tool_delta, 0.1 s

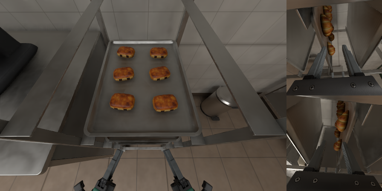R 102 485 -4, -40 0 92, 0 100 0, 44. L -103 486 -5, 40 0 92, 0 -100 0, 44. Base. Head 0 60. Camera 1245, 0 87 50, 100 0 0

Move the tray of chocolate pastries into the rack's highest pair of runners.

R500479500 L500521500 B500500500
